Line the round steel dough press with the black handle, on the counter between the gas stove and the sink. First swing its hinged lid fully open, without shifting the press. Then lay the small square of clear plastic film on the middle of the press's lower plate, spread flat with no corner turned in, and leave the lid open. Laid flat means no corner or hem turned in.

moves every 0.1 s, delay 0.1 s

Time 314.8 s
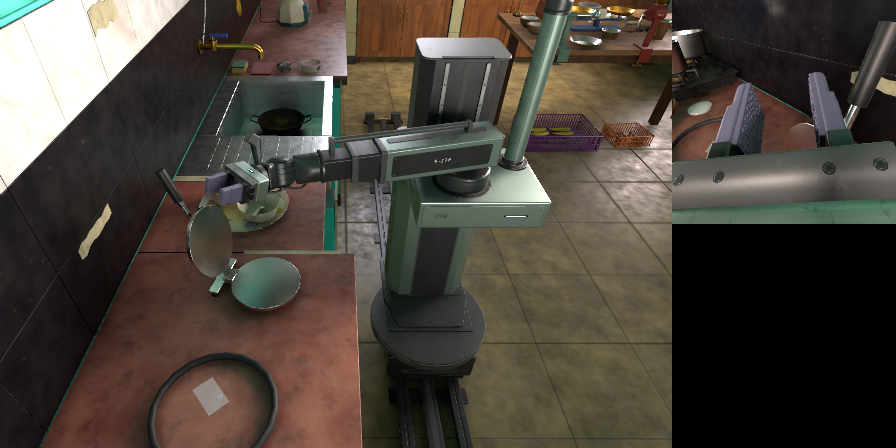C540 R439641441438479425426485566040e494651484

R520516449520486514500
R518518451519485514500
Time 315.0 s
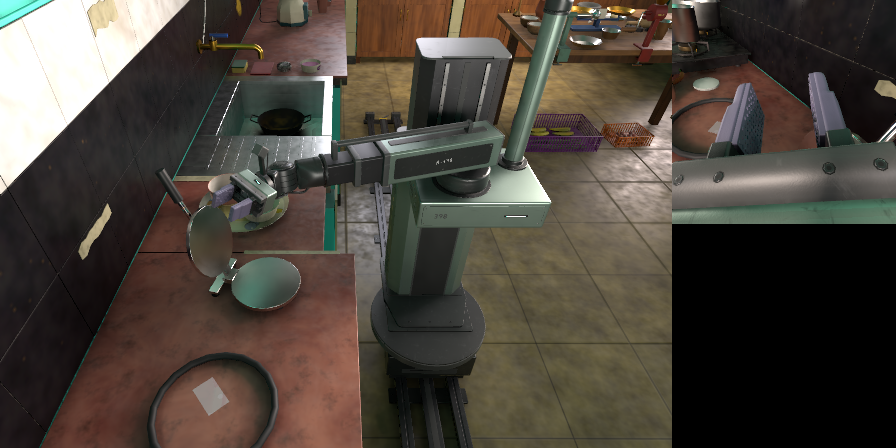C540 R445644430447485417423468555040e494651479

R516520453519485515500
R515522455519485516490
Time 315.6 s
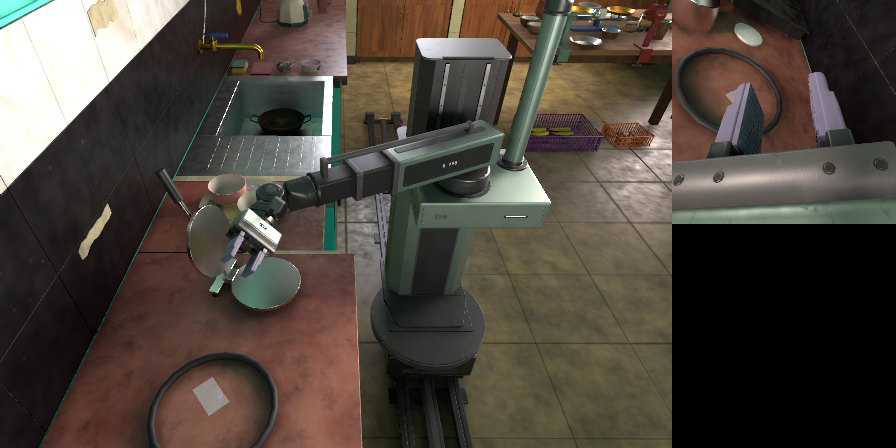C540 R455656403475509403430430512040e489652459

R509526468518484515500
R507527470518484515500
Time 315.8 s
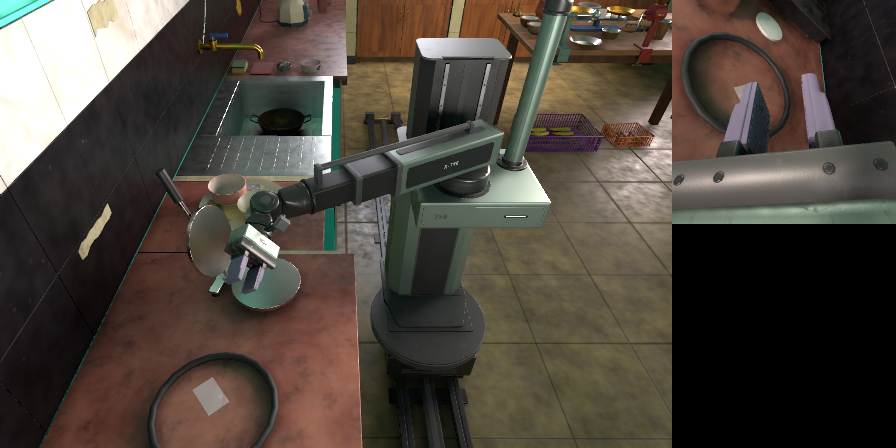C540 R458663393487523403441420489030e486652452

R505528473518484515500
R503527476518484515500
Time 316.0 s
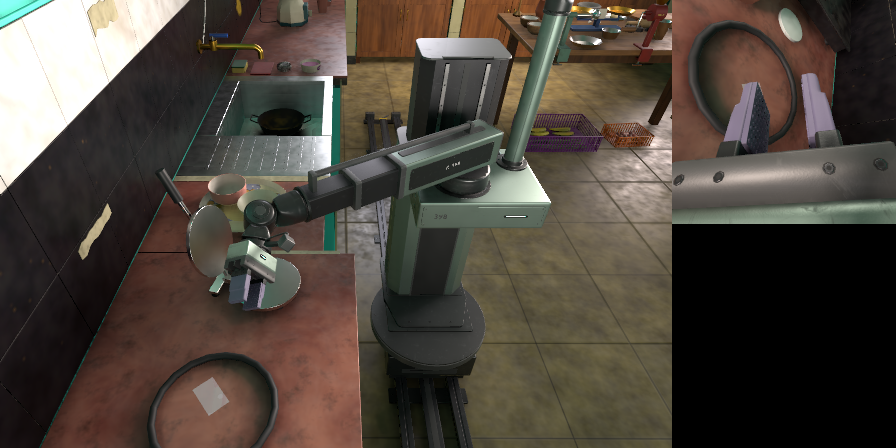C540 R459668386496535406453416471030e483652445

R501527479518483515500
R499527481518483514500
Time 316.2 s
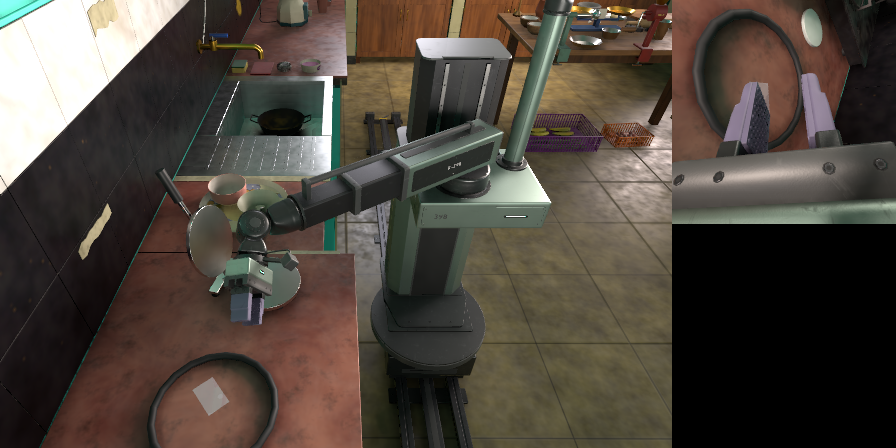C540 R460674381502547412468417455030e480652438

R497526483518483513500
R495525485518483513500
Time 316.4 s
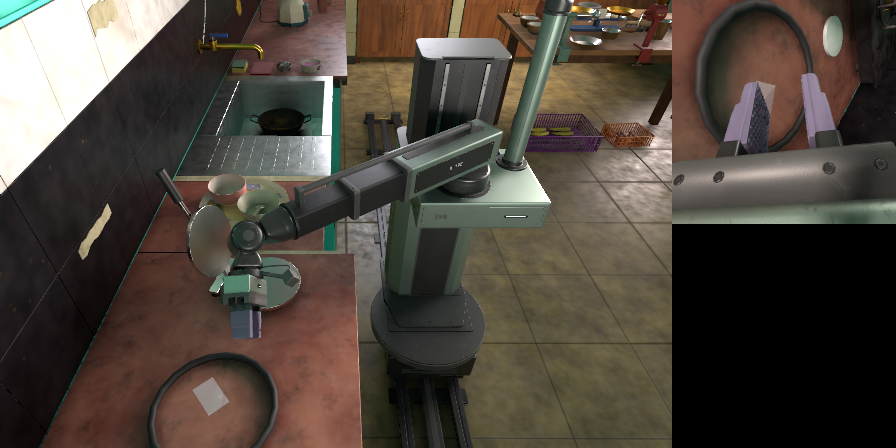C540 R460679377506556417480420444030e477652430

R492524487519483513500
R489522488519483513500
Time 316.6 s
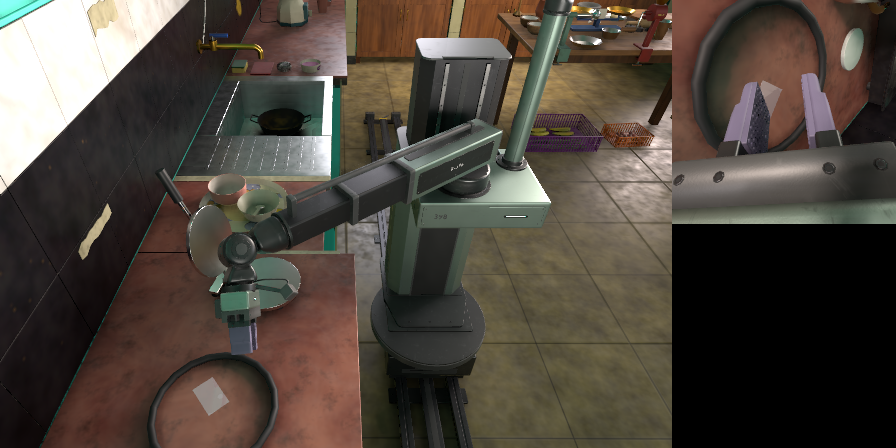C540 R459686373511570430500429429030e474652422

R487520490519483512500
R485518492519483512500
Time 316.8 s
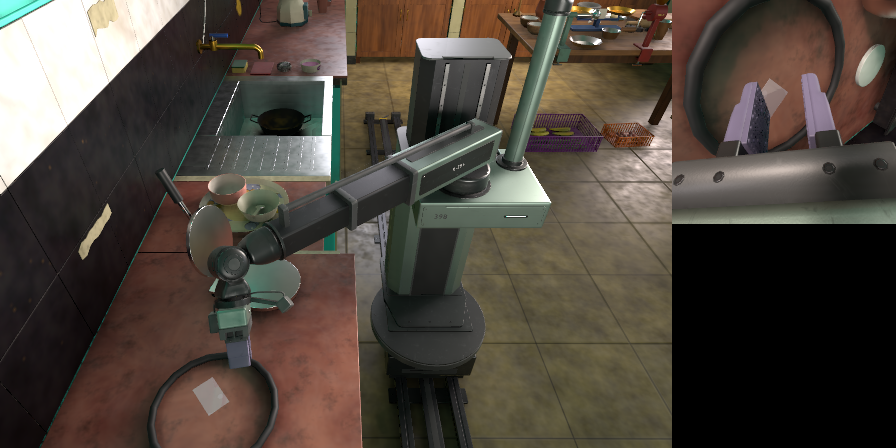C540 R457690371512578439512438423030e470651414

R483517493520483511500
R481514493520484510500
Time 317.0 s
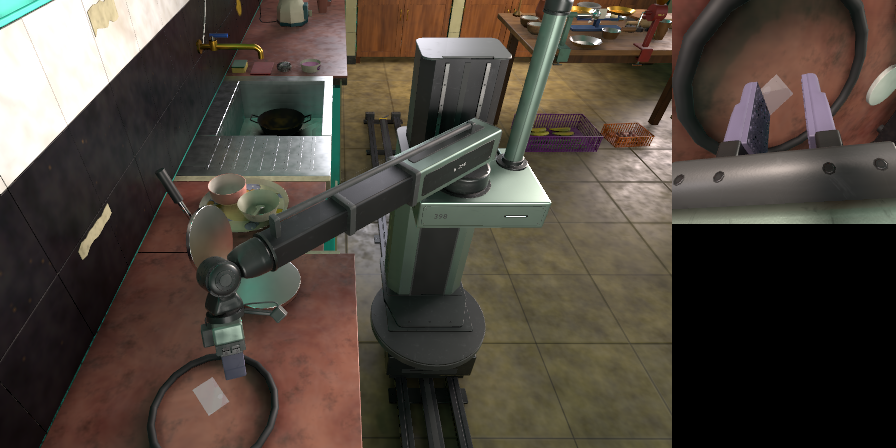C540 R454694369511587453529451417030e467651406

R479511494520485509500
R480507495518486508500
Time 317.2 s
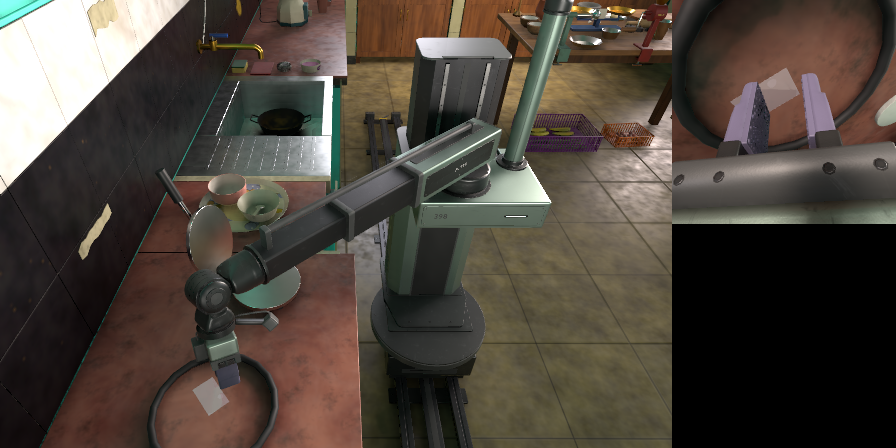C540 R449698367508596472546471416030e464651398

R482504496516489507500
R486502498512492505500
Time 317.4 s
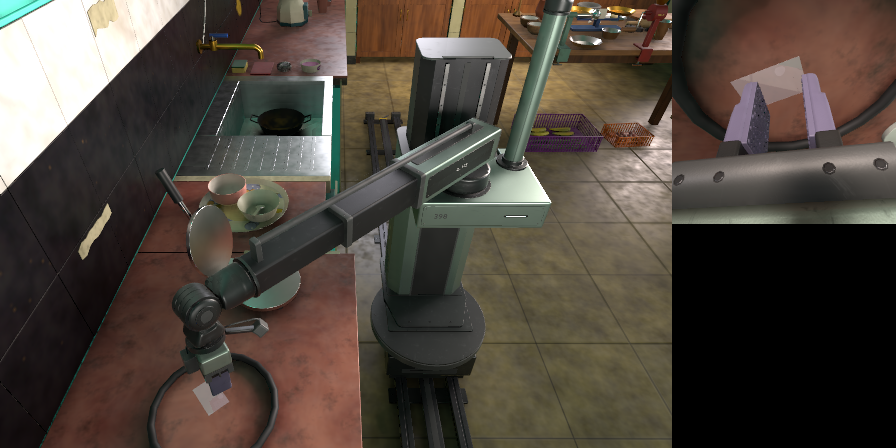C540 R446699366505598483554483418030e461651390

R492501498508495503500
R496500499504498501500
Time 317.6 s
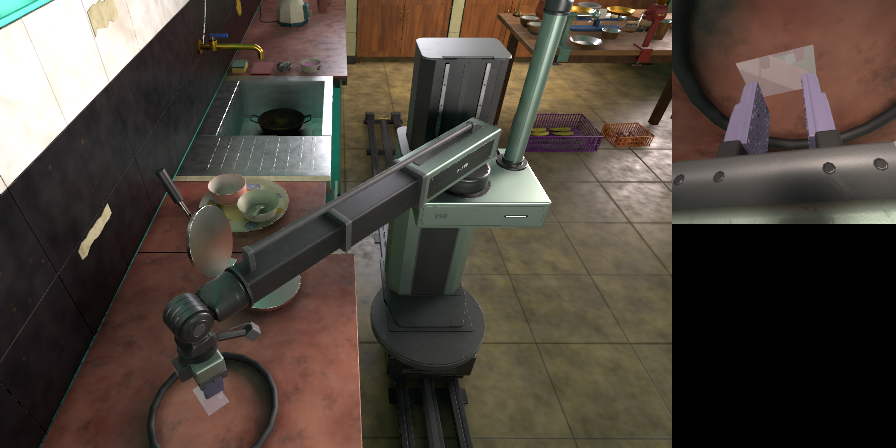C540 R441700365501600496562496422030e459651385

hold
hold
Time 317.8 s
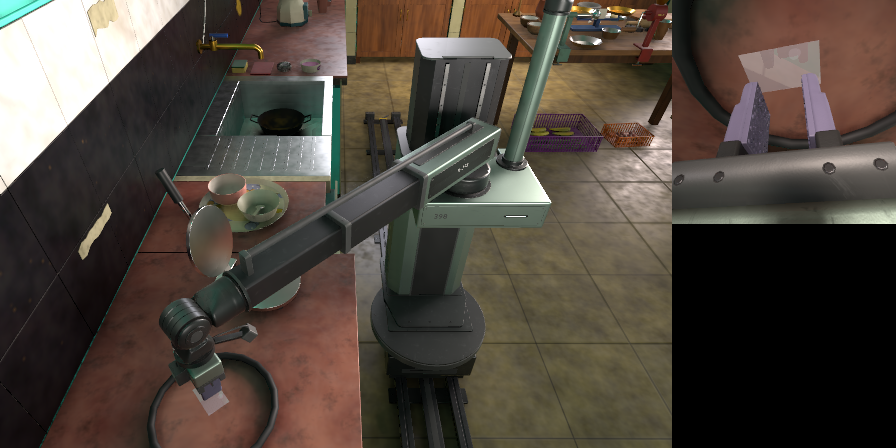C540 R440700365500600500564500423030e458651383

R500500500500500500500
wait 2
R500501500
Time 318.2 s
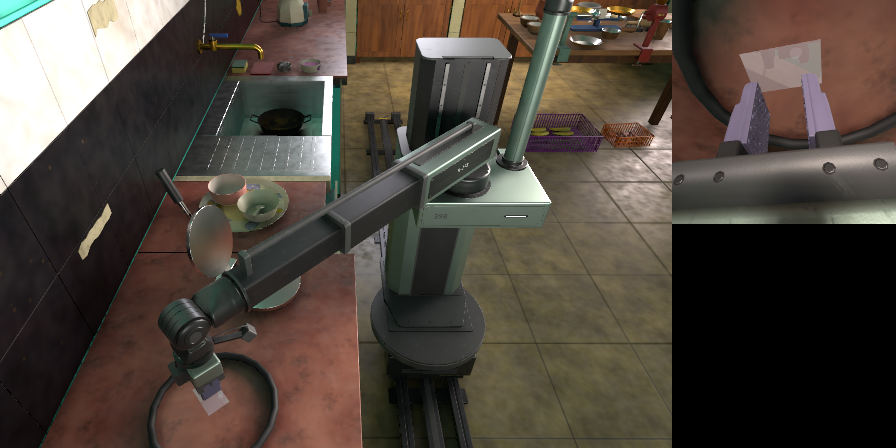C540 R440700365500600500564500423030e458651383

R500505500e500505500
R500513500e500513500
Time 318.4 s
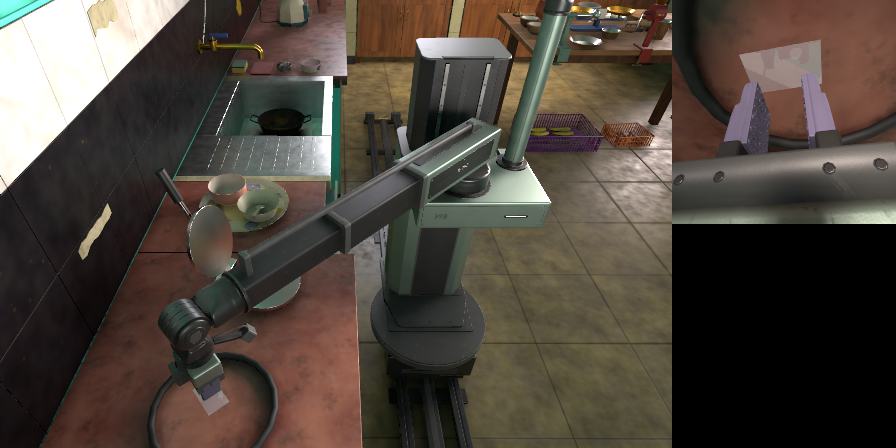C540 R440700365500600500564500423030e458651383

R500518500e500518500
R500518500e500518500
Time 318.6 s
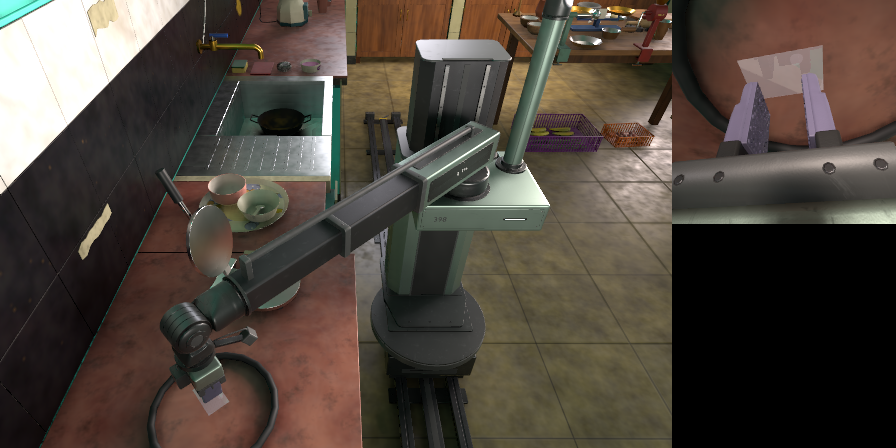C540 R440703365500600500564500423030e458654383

R500513500e500513500
hold
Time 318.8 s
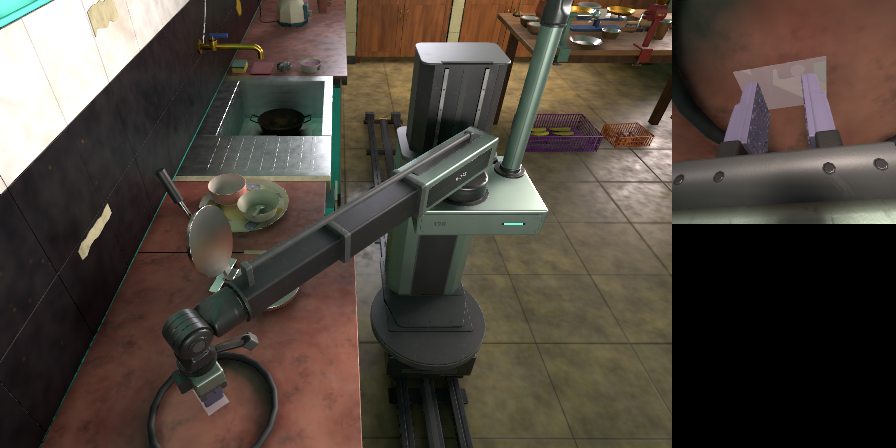C540 R440708365500600500564500423030e458658383

hold
hold
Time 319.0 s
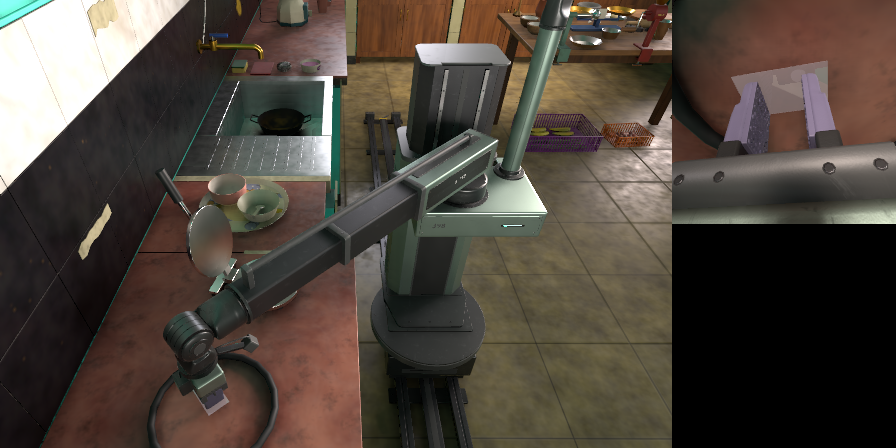C540 R440708365500600500564500423030e458660383

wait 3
R500501500
R500503500
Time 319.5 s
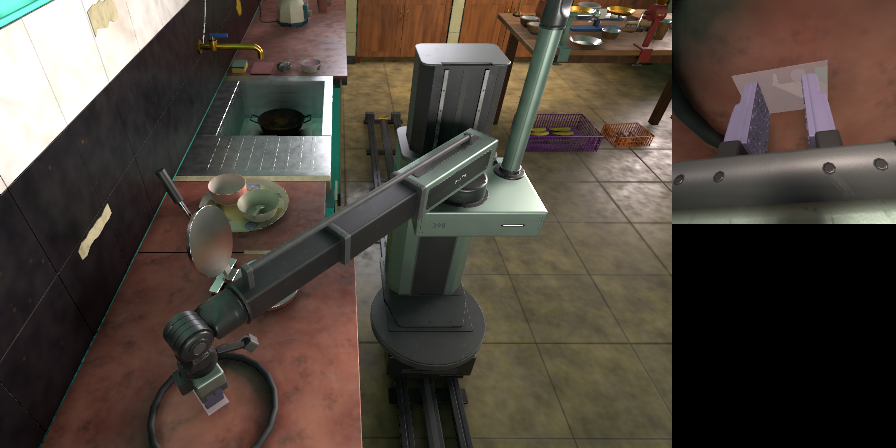C540 R440708365500600500564500423030e458659383

R500504500
R500503500
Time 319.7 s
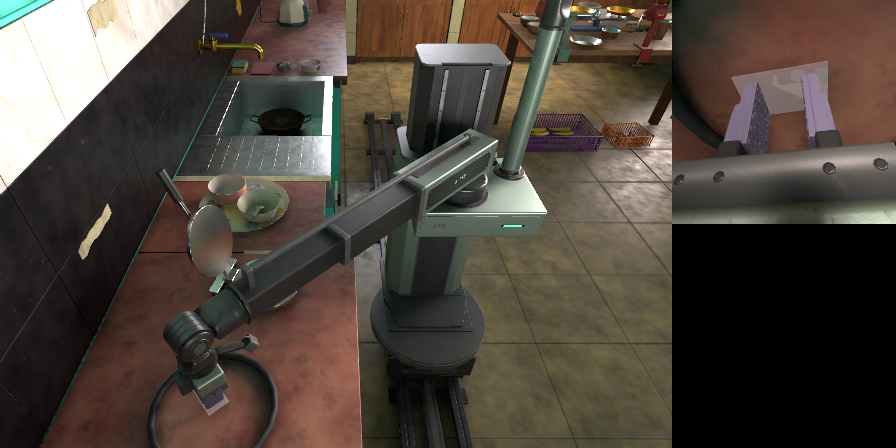C540 R440708365500600500564500423030e458660383

R500502500
R500500500
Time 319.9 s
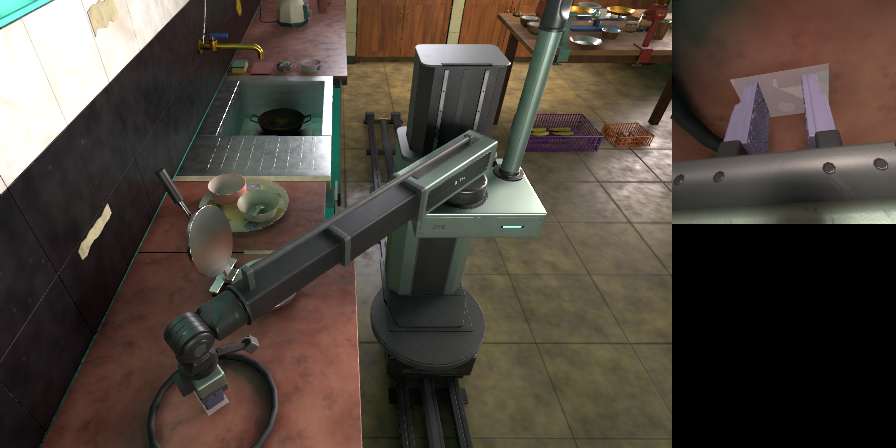C540 R440709365500600500564500423030e458661383

hold
hold
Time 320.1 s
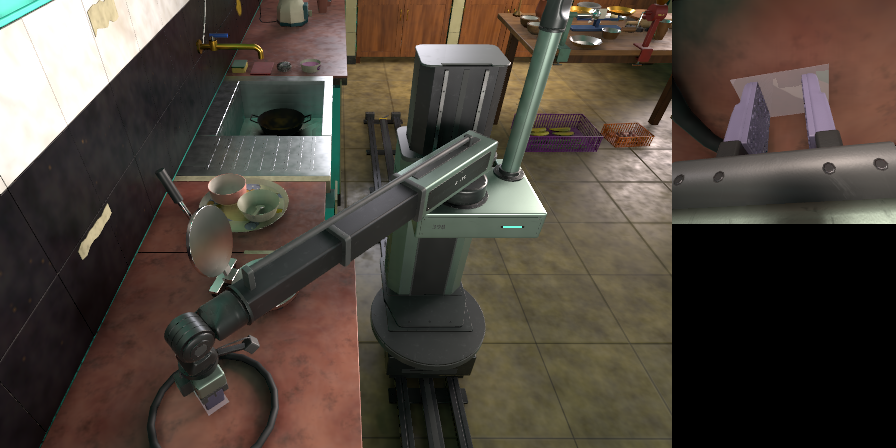C540 R440709365500600500564500423030e458661382

hold
hold
R500500500500500500497
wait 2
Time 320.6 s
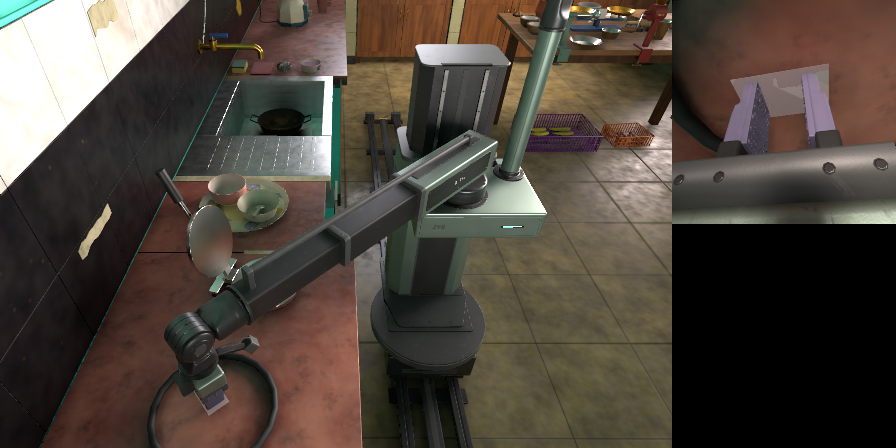C540 R440709365500600500564500423030e458661383

R500500500500500500508
R500500500500500500497
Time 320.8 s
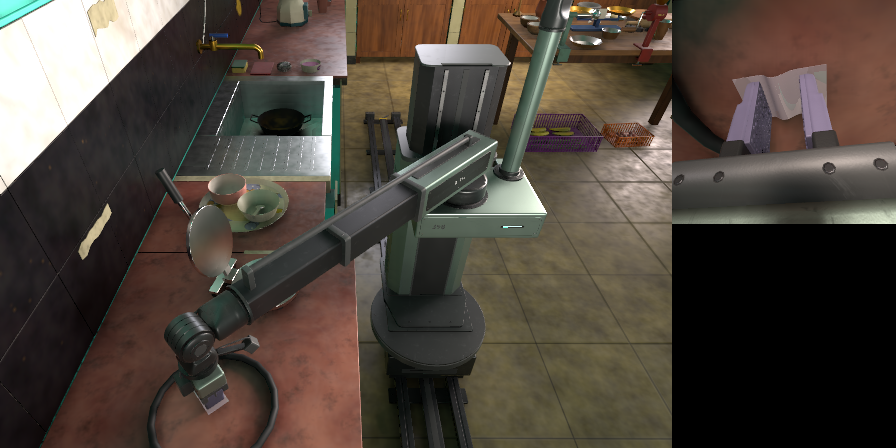C540 R440709365500600500564500423027e458661383

hold
hold
hold
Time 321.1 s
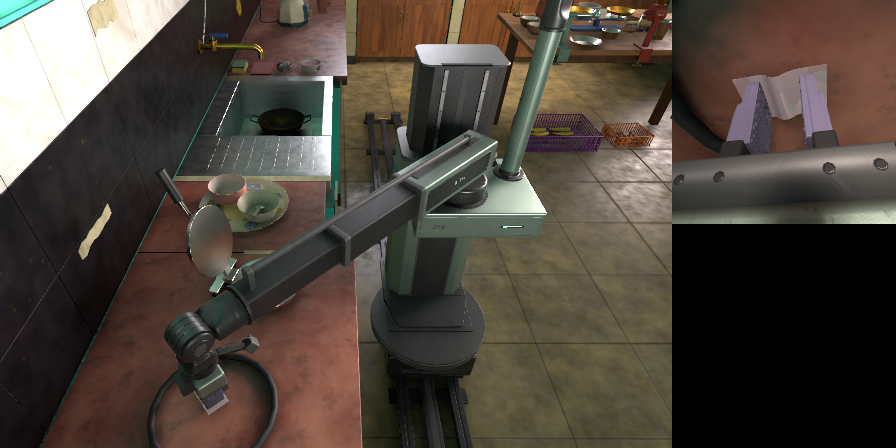C540 R440709365500600500564500423028e458661383

R500500500500500500497
hold
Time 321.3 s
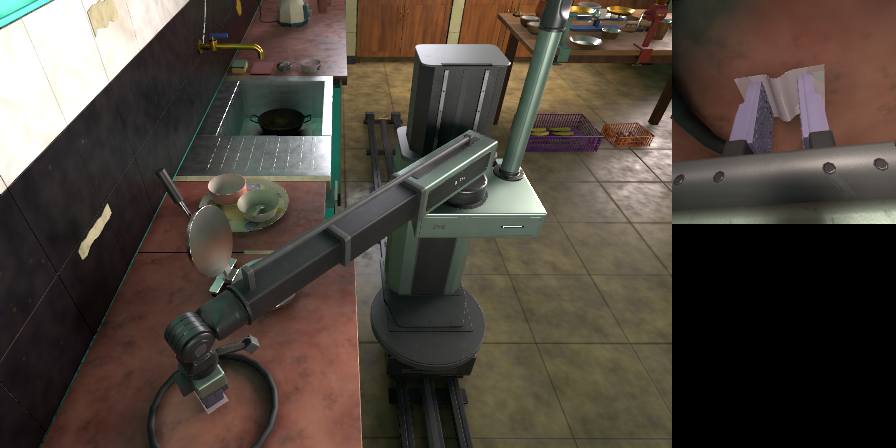C540 R440709365500600500564500423024e458661383

R500500500500500500497
hold
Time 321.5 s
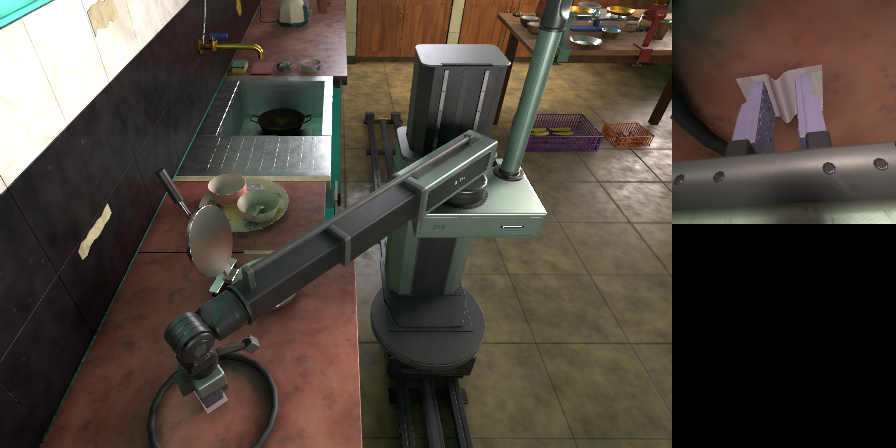C540 R440709365500600500564500423021e458661383

R500500500500500500497
hold
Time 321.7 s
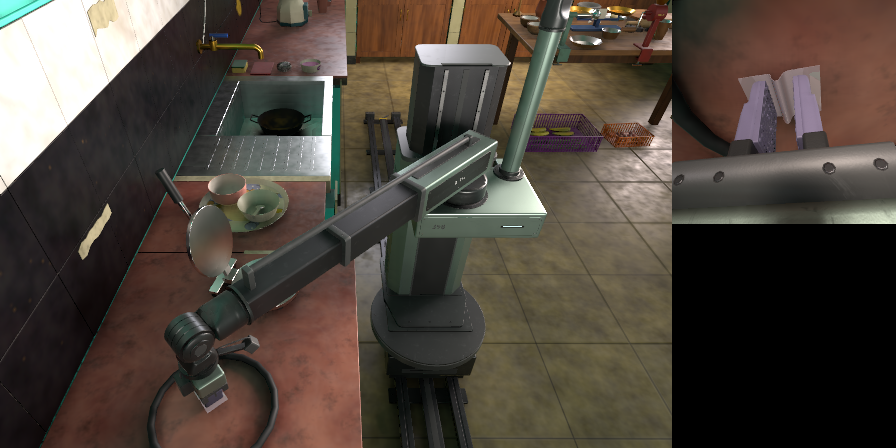C540 R440709365500600500564500423018e458661383

R500500499500500500497
hold
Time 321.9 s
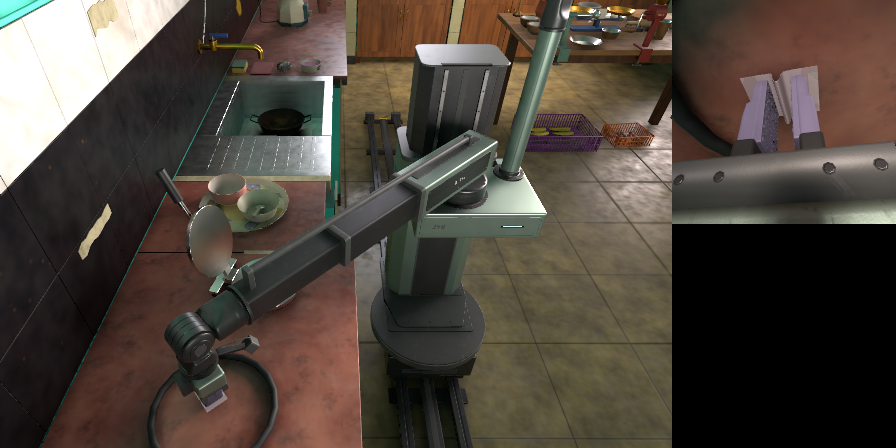C540 R440709365500600500564500423015e458661383

R500500500500500500497
hold
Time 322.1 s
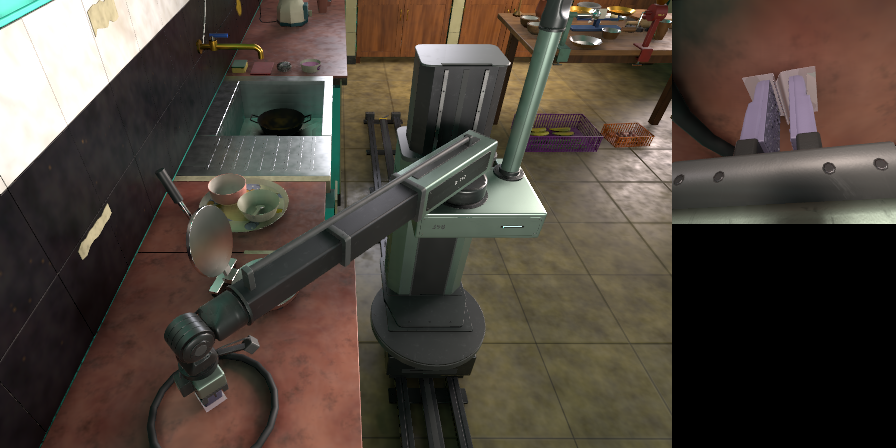C540 R440709365500600500564500423012e458661382

R499500500500500500497
hold
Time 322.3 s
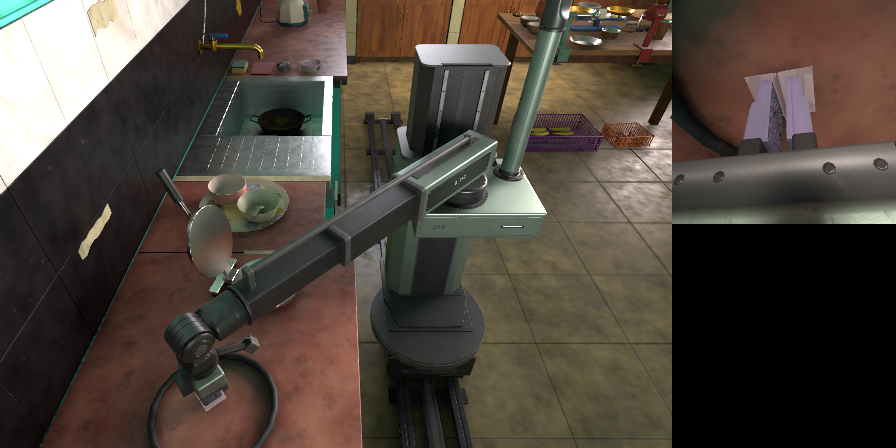C540 R440709365500600500564500423008e458661383

R500500500
hold
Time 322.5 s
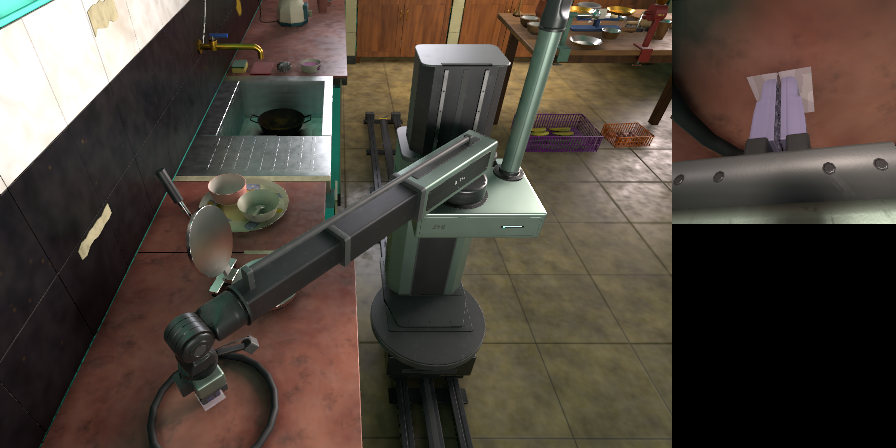C540 R440709365500600500564500423002e458661382

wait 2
R500499500
R500494500e500494500
R500485500e500486500
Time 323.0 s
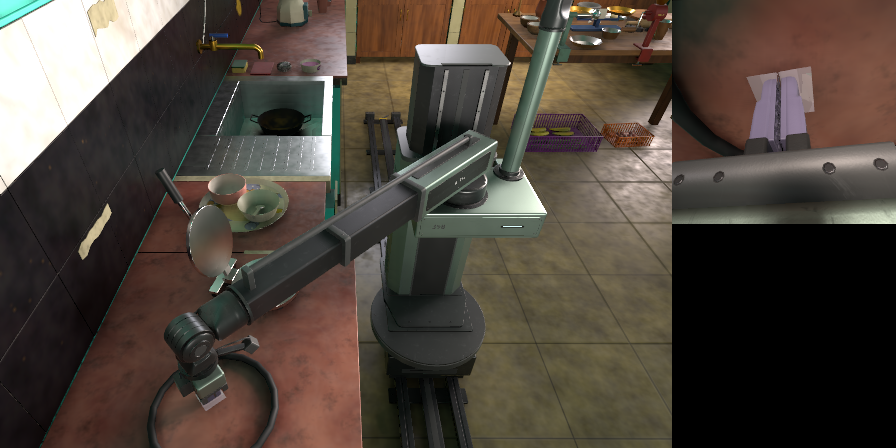C540 R440709365500600500564500423002e458660382

R500478500e500480500
R500474500e500478500
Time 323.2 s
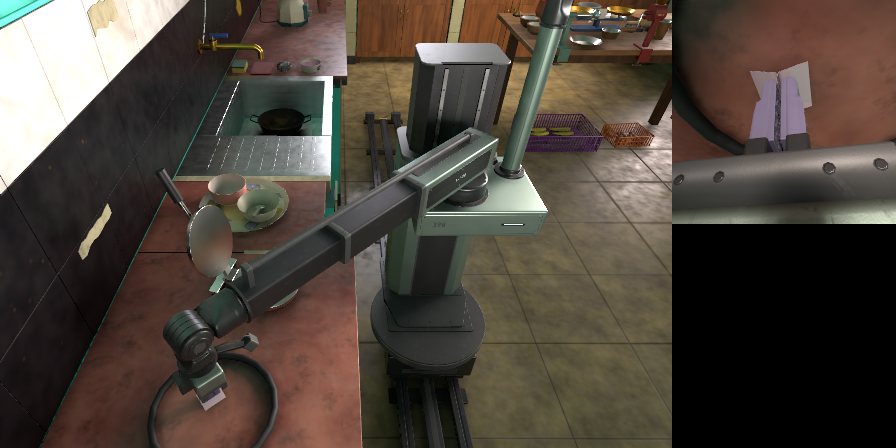C540 R440706365500600500564500423002e458657382

R500474500e500478500
R500477500e500479500
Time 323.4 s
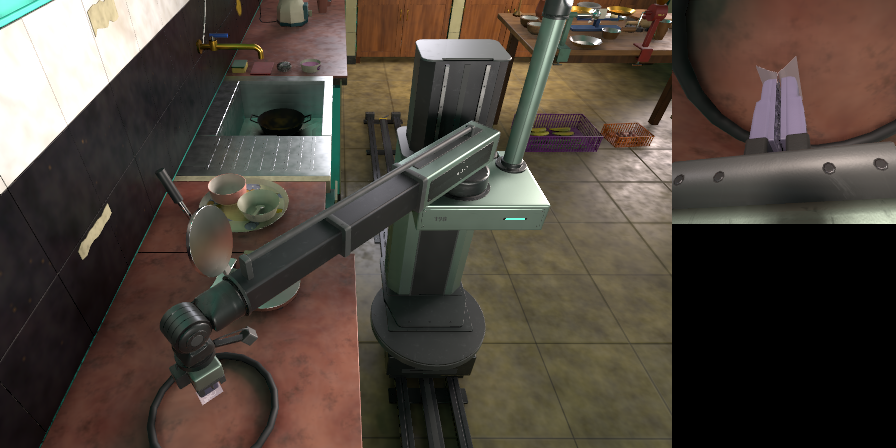C540 R440701365500600500564500423002e458652382

R500483500e500484500
hold
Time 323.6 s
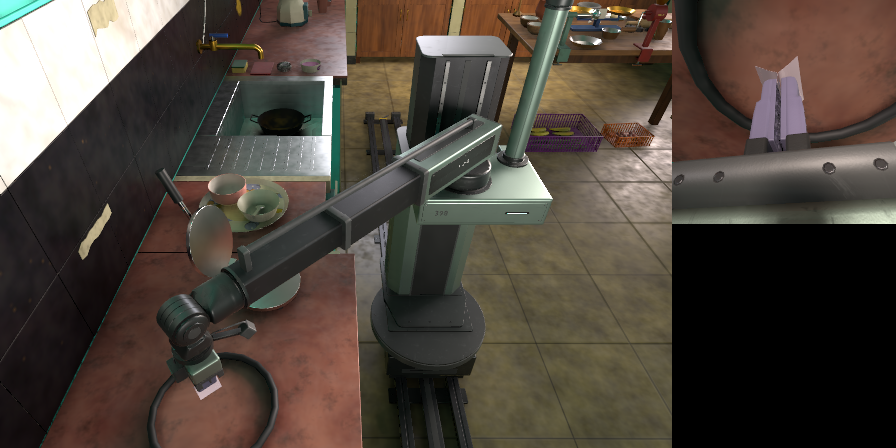C540 R440696365500600500564500423002e458647382

hold
hold
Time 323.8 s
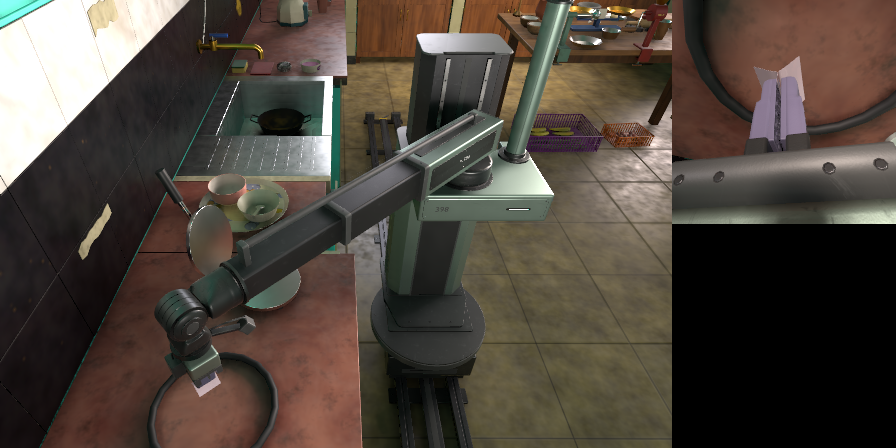C540 R440694365500600500564500423002e458645382

hold
R501500505500501500500
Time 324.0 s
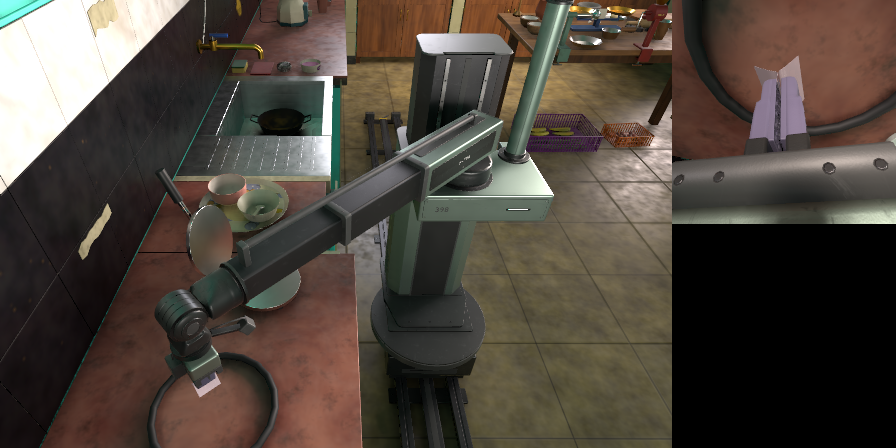C540 R440694365500600500564500423002e458645382

R503500512500502500500
R506500522500504500500
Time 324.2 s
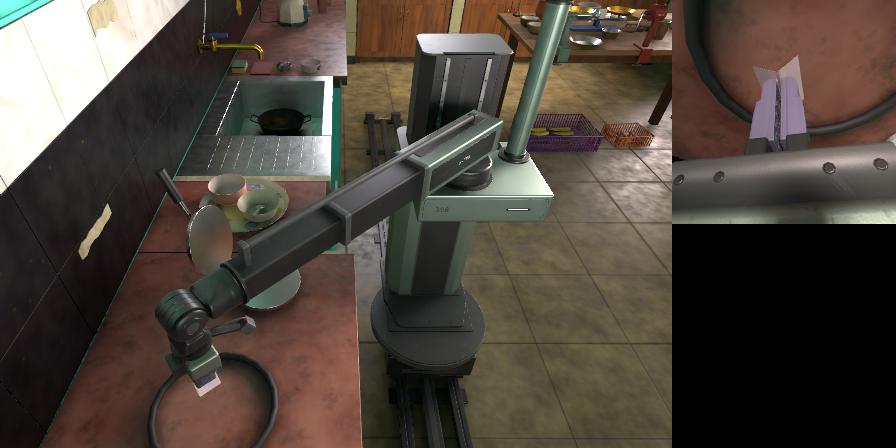C540 R440694365500600500564500423002e458646383

R509500531500506500500
R511500539500508500500
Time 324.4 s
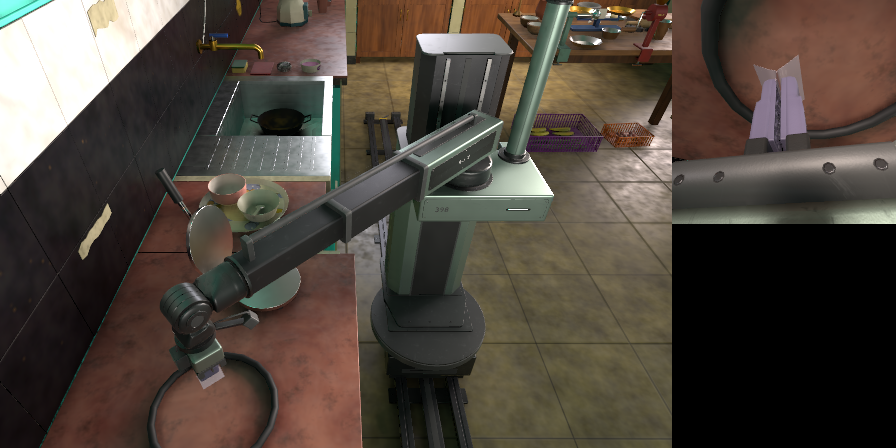C540 R441694370500600500561500421002e460646388

R512500544500509500500
R513500546500509499500
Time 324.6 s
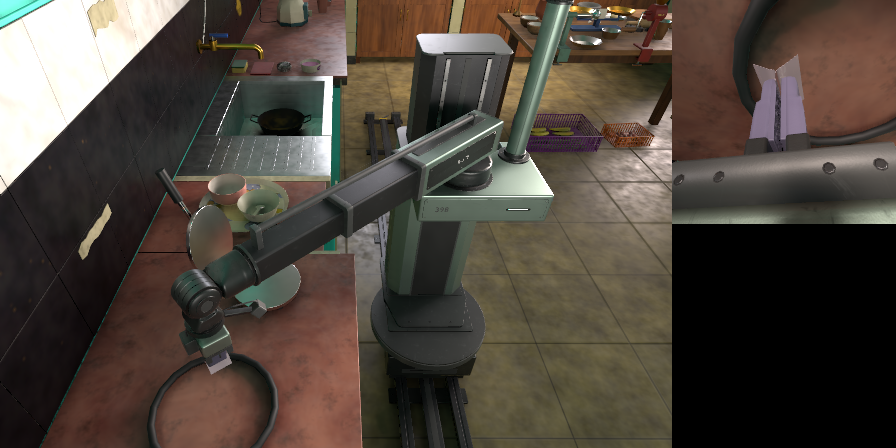C540 R444694379500600500556500417002e463646396

R513500546500509499500
R512500546500509500500
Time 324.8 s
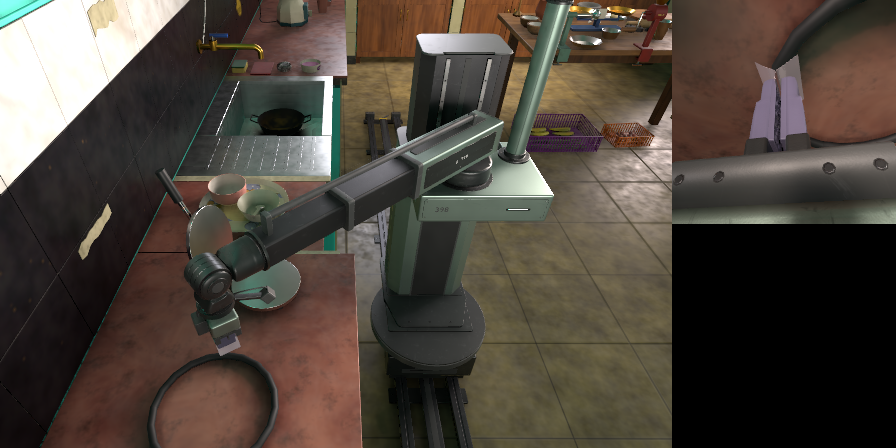C540 R446694387500600500552500415002e466645406

R512500546501509500500
R513500546501509500500
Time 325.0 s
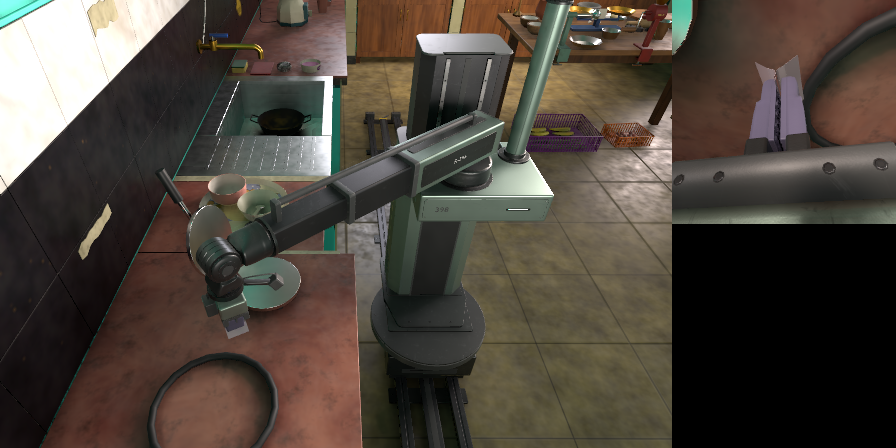C540 R449694397500600499546499411002e469645415

R513500546500510500500
R513500546500509500500
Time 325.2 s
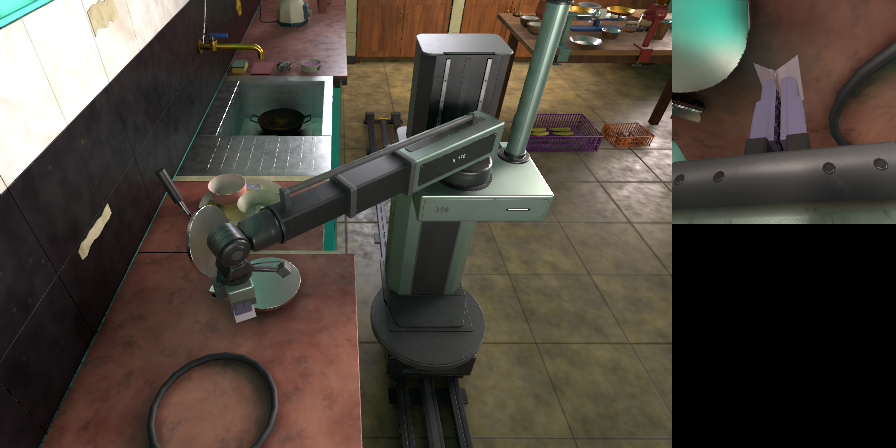C540 R452694410500600500538500407002e473645425

R512500545501509500500
R511500541501508500500
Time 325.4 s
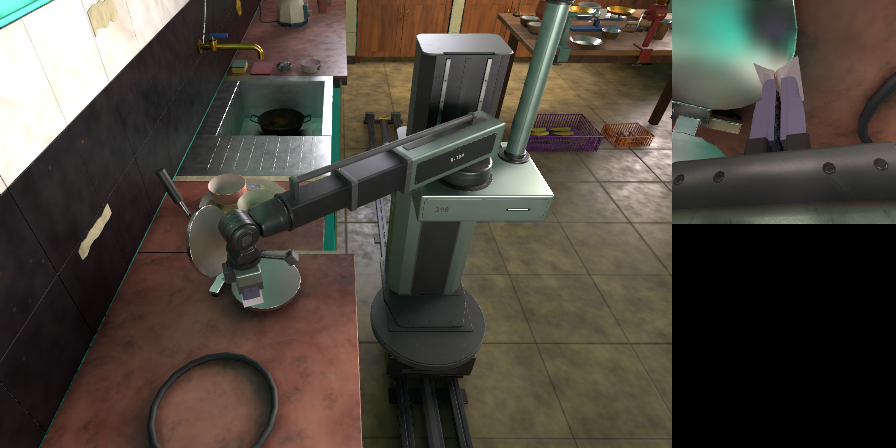C540 R455694420500600499531499405002e476645434

R509500534500507500500
R506500524500505499500
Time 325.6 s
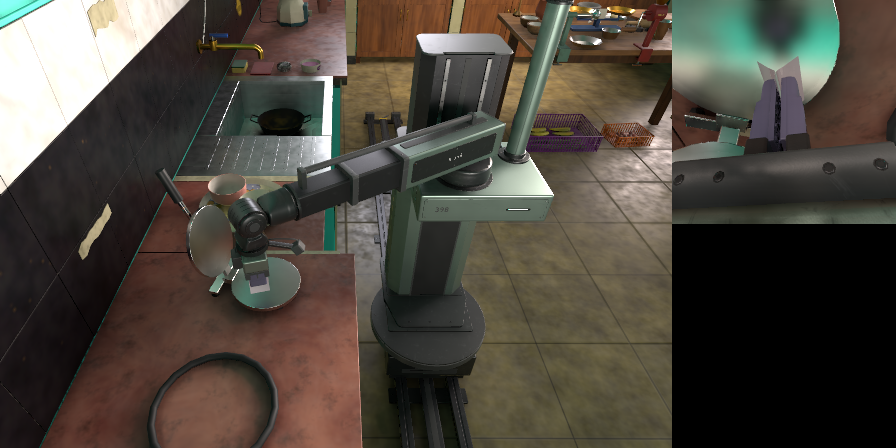C540 R458694430500600500525500403002e479645443

R504500515501503499500
R502500507
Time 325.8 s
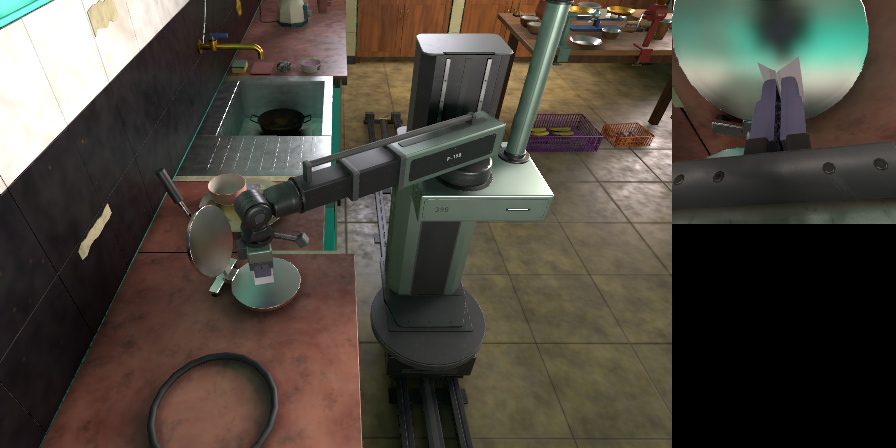C540 R459694435500600499521499402002e481645448

hold
hold
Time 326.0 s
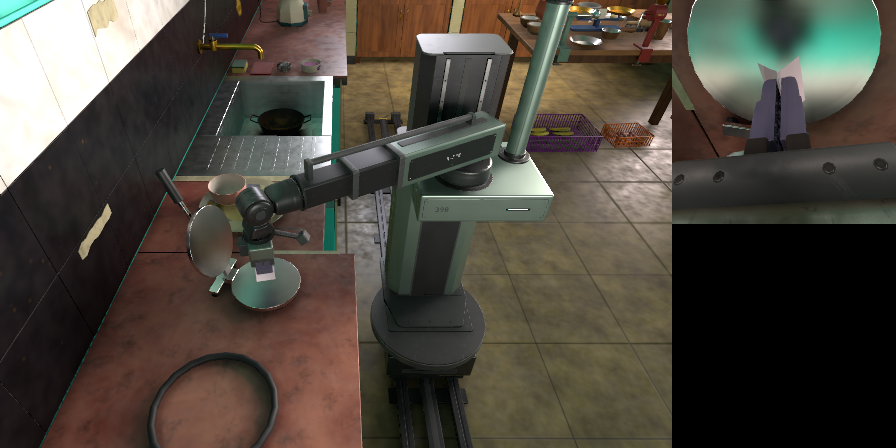C540 R460694437501600500519500402002e482645449

hold
R500502500
R500508500e501508500
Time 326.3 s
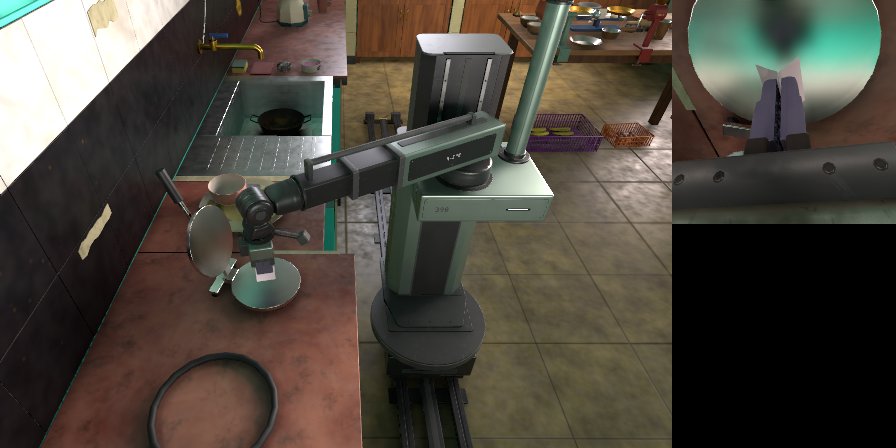C540 R460694437501600500519500402002e482645449

R500515500e501515500
R500519499e501519500
